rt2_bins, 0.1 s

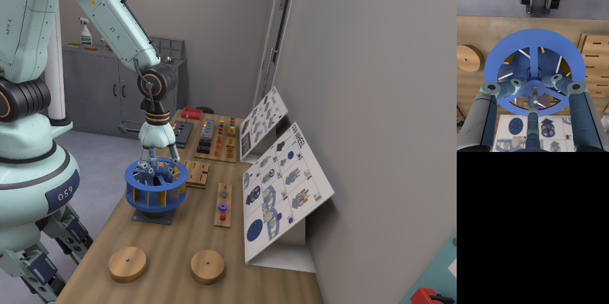R 386 -17 154, 0 0 -100, 40 92 0, 30, tips 0 -20 146, 22 13 146, -20 12 146. Base. Camera 607 -606 569, -4 88 -47, 98 12 14

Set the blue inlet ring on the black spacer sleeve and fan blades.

0 128 128 131 128 128 128 192 128 126 128 130 129 128 126 129 128 128 128 128
